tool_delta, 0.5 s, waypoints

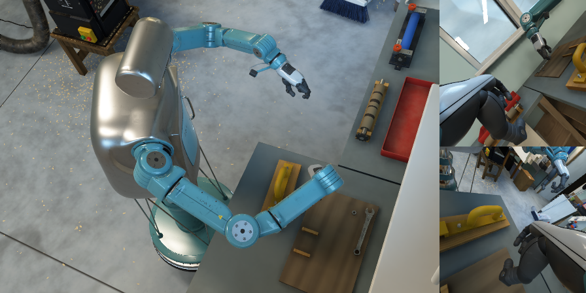R 94 1366 646, 0 99 -16, -6 15 99, 20, tips 17 23 106, 17 72 107, 6 44 74. L 77 1302 978, 27 93 -26, -68 38 63, 28, tips 16 -13 114, 17 -70 108, 6 -43 75. Base. Camera 1473, -14 84 52, 99 16 0

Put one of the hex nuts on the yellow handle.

R437474534491506562495t501504500i501493500m500500500 L500500500500500500486t501489492i501507499m500500499 B500500500
